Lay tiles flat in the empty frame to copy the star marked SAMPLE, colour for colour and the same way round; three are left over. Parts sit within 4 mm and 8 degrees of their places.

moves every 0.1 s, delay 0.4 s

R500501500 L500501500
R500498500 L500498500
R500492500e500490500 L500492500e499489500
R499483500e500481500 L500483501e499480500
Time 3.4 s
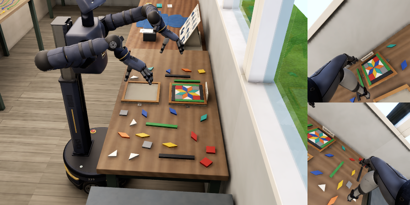C536 R482694563500600500600500494096t515488623i521606624m504606625r487607622l472604602e381665552 L526703655500600500400500506096t515512623i521394624m504394625r487393622l472396602e492672735

R499477501e500476500 L499477501e499474500
R499475501e501476500 L499475501e499474499
R500476500e501476500 L500476500e499474499
R500481500e500477500 L500481500e500477500
R500490500e499482500 L500490500e500483500
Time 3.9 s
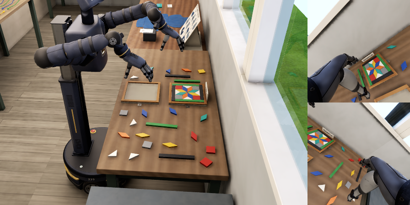C536 R482687563500600500600500494096t515488623i521606624m504606625r487607622l472604602e381659552 L526696655500600500400500506096t515512623i521394624m504394625r487393622l472396602e492665735

hold
hold
hold
hold
hold
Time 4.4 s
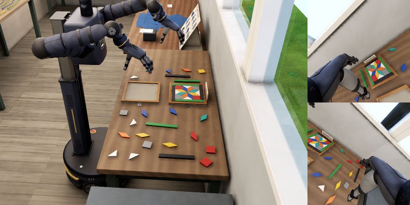C536 R482679563500600500600500494096t515488623i521606624m504606625r487607622l472604602e381649552 L526687655500600500400500506096t515512623i521394624m504394625r487393622l472396602e492656735

B496500500
B485500500
B469500500
B455500500
B447500499
B445500499
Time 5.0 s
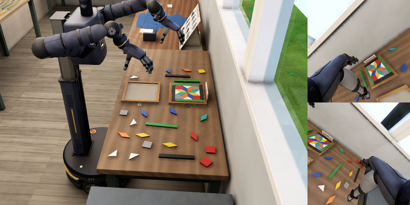C536 R482679563500600500600500494096t515488623i521606624m504606625r487607622l472604602e378649552 L526688655500600500400500506096t515512623i521394624m504394625r487393622l472396602e489656736

B448500500
B457500500
B471500500
B487500500
hold
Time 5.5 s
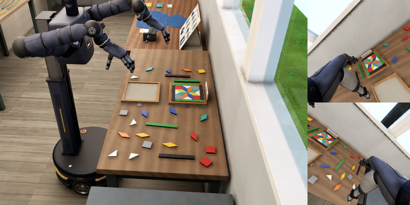C536 R455679564500600500600500494096t515488623i521606624m504606625r487607622l472604602e352649554 L499687656500600500400500506096t515512623i521394624m504394625r487393622l472396602e463656737

hold
hold
hold
hold
hold
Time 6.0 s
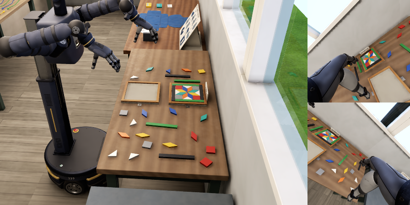C536 R445679565500600500600500494096t515488623i521606624m504606625r487607622l472604602e344649554 L489687657500600500400500506096t515512623i521394624m504394625r487393622l472396602e456656737

hold
hold
hold
Li501500500r500508501l500501501
Li502500500m501500500r500538496l502520507
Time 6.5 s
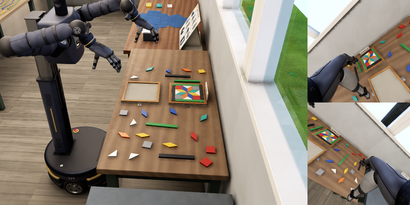C536 R445679565500600500600500494096t515488623i521606624m504606625r487607622l472604602e344649554 L489687657500600500400500506096t515512623i521394624m504394625r487393622l472396602e456656737

Lm502500500r502563471l505552499
Li502500500r502555450l507563471
Lr502528451l505543452
Lr501505472
Ll501500484
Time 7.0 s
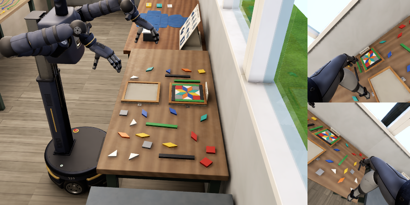C536 R446679565500600500600500494096t515488623i521606624m504606625r487607622l472604602e344649554 L490687657500600500400500506096t515512623i522395624m504394625r487418621l473407607e456656737

Lr500500497l501500498
Lr500500498l501500498
L499502499498500501500l500499497
L498504496495500503500
L496505493492500505500e501503503
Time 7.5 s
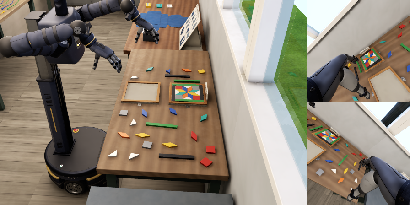C536 R446679565500600500600500494096t515488623i521606624m504606625r487607622l472604602e344649554 L490687657500600500400500506096t515512623i524395624m506394625r490460568l479462563e456656737

L495506490489499507500e501503504
L492507487485499510500e501504508
L490507485482498513500e502508509
L488504482479497515500e502510511
L486501480476496517500e502511512
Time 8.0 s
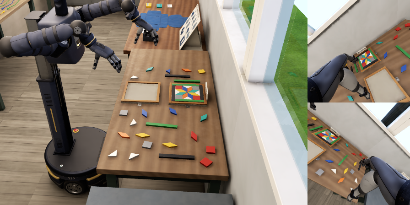C536 R446679565500600500600500494096t515488623i521606624m504606625r487607622l472604602e344649554 L488689653493599489400494506096t515512623i524395624m506394625r490460566l479461560e456658739

L483498478473496520500e502514513
L481493477471495524500e502517514
L479487477469493528500e502519513
L478480478467492531500e501520515
L478475480467492535500e500523515
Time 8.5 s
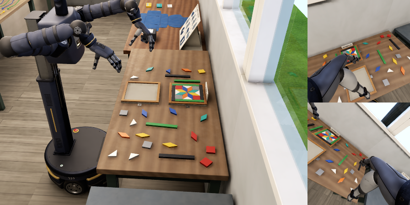C536 R446679565500600500600500494096t515488623i521606624m504606625r487607622l472604602e344650554 L480689642468581451406468508096t515512623i524395624m506394625r490460566l479461560e458665745

L480468485466492539500e500525513
L484463490466492542500e500527512
L491460498467492546500e498529512
L498461506467492549500e497531510
L508462514468493552500e495533511
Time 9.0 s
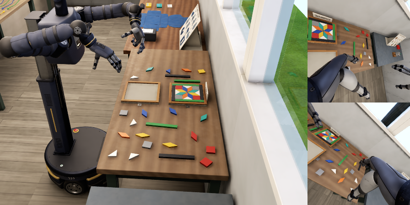C536 R446679565500600500600500494096t515488623i521606624m504606625r487607622l472604602e344650554 L468675629449513415436429528096t515512623i524395624m506394625r490460566l479461560e458677752

L518467522468493555500e493534512
L528475529469494557500e492532510
L536487535469495558500
L542500540470495559500
L544515542471494559500
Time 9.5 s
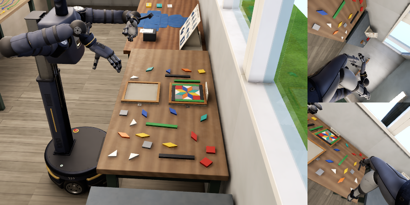C536 R446679565500600500600500494096t515488623i521606624m504606625r487607622l472604602e344649554 L471651633491432427500427568096t515512623i524395624m506394625r490460566l479461560e456693758

L543529543471494559500e486527512
L538542543471494558500e485527511
L532553542472493556500e484526511
L524563540474491554500e484522511
L515570538476490552500e483521511
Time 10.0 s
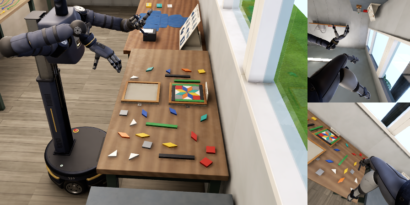C536 R446679565500600500600500494096t515488623i521606624m504606625r487607622l472604602e344649554 L496653656576442470536499593096t515512623i524395624m506394625r490460566l479461560e449710765

L504573535478489550500e482520510
L494573532480488547500e483518509
L485571529483487544500e484516508
L478568527485486542500e484514508
L473562525488486539500e485512507
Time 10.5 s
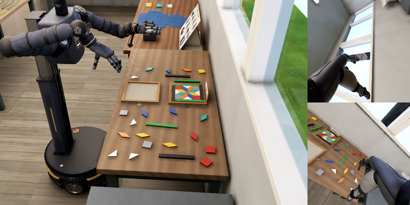C536 R446679565500600500600500494096t515488623i521606624m504606625r487607622l472604602e344650554 L508689678596526494489558581096t515512623i524395624m506394625r490460566l479461560e439724771

L468556523490486535500e486510506
L466550521493487532500e487509506
L465543519495488529500e489507505
L466536517497489525500e490506504
L469529516498489521500e492505503
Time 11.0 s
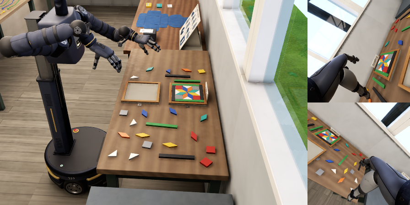C536 R446679565500600500600500494096t515488623i521606624m504606625r487607622l472604602e344650554 L494726692555584498431546555096t515512623i524395624m506394625r490460566l479461560e429732776

L472524514499491518500e494503502
L475519511500493516500e495502502
L480514509501494512500e497501500
L486511506501496509500
L491507504500498505500
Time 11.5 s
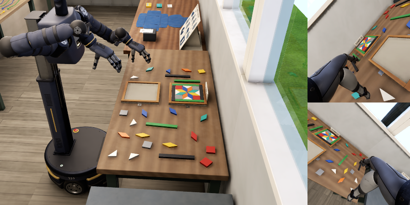C536 R446679565500600500600500494096t515488623i521606624m504606625r487607622l472604602e344650554 L475744701514599499408514536096t515512623i524395624m506394625r490460566l479461560e422736779

L496504502500499503500
hold
hold
hold
hold
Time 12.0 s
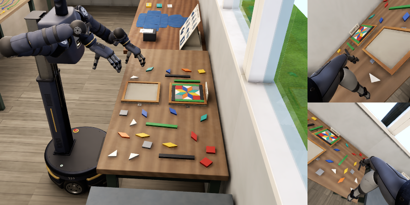C536 R446679565500600500600500494096t515488623i521606624m504606625r487607622l472604602e344649554 L468749704500600500405500530096t515512623i524395624m506394625r490460566l479461560e420737780

hold
hold
L500502500
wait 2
L500503500t500499500i500501500m500501500
L500513500t500491501i500512501m500509500
L500524501t500489501i500515501m500512500
L500533501t500485501i500513500m500512500
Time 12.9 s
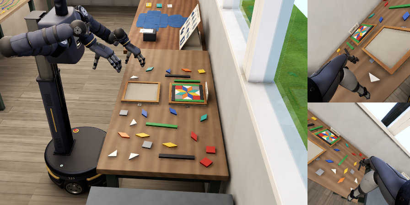C536 R446679565500600500600500494096t515488623i521606624m504606625r487607622l472604602e344649554 L468749704500600500405500530096t515512623i524395624m506394625r490460566l479461560e420737780

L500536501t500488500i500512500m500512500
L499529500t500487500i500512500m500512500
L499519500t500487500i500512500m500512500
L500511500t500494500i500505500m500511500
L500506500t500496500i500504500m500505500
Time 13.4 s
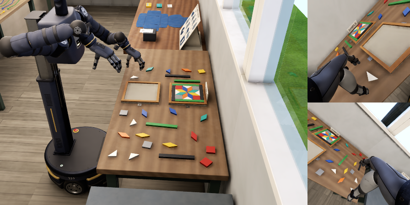C536 R446679565500600500600500494096t515488623i521606624m504606625r487607622l472604602e344649554 L468759704499600500405499530075t515499624i524410625m506406625r490460566l479461560e414740782

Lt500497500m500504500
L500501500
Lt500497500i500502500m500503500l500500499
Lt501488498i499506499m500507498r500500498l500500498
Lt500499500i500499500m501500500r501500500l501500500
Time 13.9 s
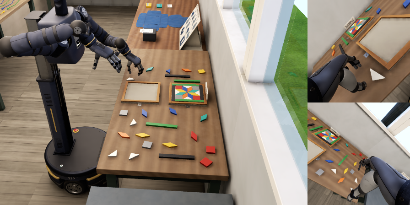C536 R446679565500600500600500494096t515488623i521606624m504606625r487607622l472604602e344649554 L468767704500600500405500530049t515486624i524423625m506422625r490460566l479461560e411742782

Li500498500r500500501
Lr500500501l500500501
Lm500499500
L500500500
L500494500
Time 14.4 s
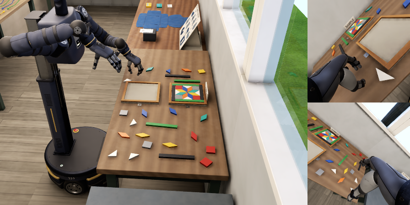C536 R446679565500600500600500494096t515488623i521606624m504606625r487607622l472604602e344649554 L468767704500600500405500530038t515479624i523426625m506426625r490460565l479461559e411742782

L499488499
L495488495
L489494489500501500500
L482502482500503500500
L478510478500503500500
